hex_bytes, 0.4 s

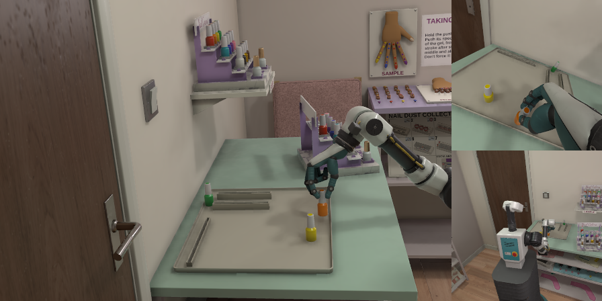R 209 610 1422, -7 94 -33, -98 0 20, 11, tips 15 34 125, 23 60 125, 6 60 126, -10 40 60, -21 40 54. Base. Camera 691, -3 31 95, 100 8 0

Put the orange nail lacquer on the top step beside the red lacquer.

5FD80942E7387E18BEFFF80080F7F48008008007FD7F37F580180A7EA7FB80A7F0800800800
